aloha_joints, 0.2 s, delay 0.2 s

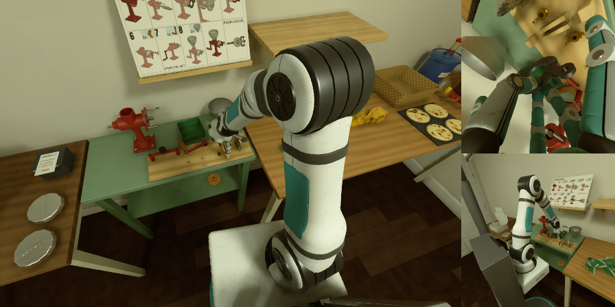R joints -14 18 126 23 0 -108, 604 140 131, 56 14 -81, -17 98 5, 1, tips 0 -8 147, 92 -30 144, 5 7 149, -6 7 147, -91 -29 145. Torso joints 712. Base. Head -9 54. Camera 14 176 789, 58 -10 -81, -16 -99 0
[-0.251, 0.319, 2.202, 0.405, -0.003, -1.881, 0.01, 0.000, -0.008, 0.147, 0.092, -0.030, 0.144, 0.005, 0.007, 0.149, -0.006, 0.007, 0.147, -0.091, -0.029, 0.145, 0.712, 0.000, 0.000, 0.000, -0.162, 0.941]

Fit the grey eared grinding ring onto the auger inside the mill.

[-0.298, 0.369, 2.040, 0.207, 0.177, -1.630, 0.20, 0.000, 0.023, 0.122, 0.090, -0.029, 0.145, -0.016, -0.023, 0.120, 0.011, -0.016, 0.125, -0.090, -0.029, 0.145, 0.712, 0.000, 0.000, 0.000, -0.162, 0.941]
